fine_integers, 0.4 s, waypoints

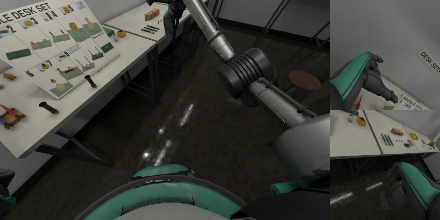R 729 -95 135, -1 0 -100, 100 9 -1, 26, tips 16 19 107, 16 76 108, 6 43 75, -10 40 66, -22 39 60. L 357 633 372, 97 -16 -20, -16 -99 5, 72, tips 15 12 123, 16 -105 124, 6 -43 75, -10 -40 66, -21 -39 59. Base. Head -6 50. Camera 136 -12 416, 52 -7 -85, -11 -99 1
72861,-9513,13477,-21182,-23153,75,2619,1593,1852,10675,1607,7602,10797,616,4340,7456,-1002,4021,6603,-2153,3929,5965,35701,63298,37211,23286,-1382,18940,7168,1510,1230,12298,1551,-10548,12381,626,-4328,7474,-1004,-3970,6601,-2098,-3931,5933,0,0,0,-1099,8725

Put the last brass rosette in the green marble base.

72724,-9206,13653,-21204,-23182,90,2676,1597,1844,10676,1580,7613,10802,618,4308,7407,-1006,4032,6562,-2129,3927,5967,35533,63669,37060,23249,-1360,18946,7120,1502,1195,12310,1544,-10561,12397,628,-4326,7463,-1014,-3968,6588,-2062,-3936,5923,-1284,6228,-955,-1094,8717
